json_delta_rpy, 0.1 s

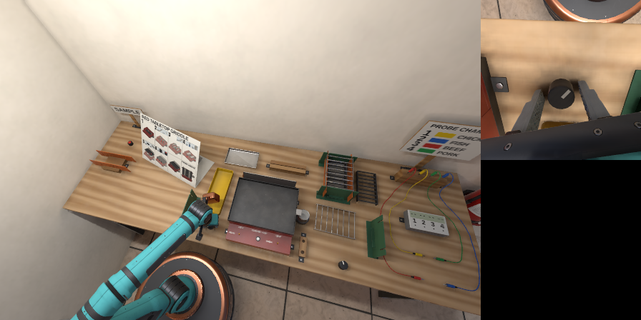R 418 -107 867, 0 0 -100, -37 93 0, 52. Base. Camera 240 -417 1957, 46 24 -86, 35 -94 -7

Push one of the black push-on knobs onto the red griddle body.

{"arm": {"grip": 0.15}}
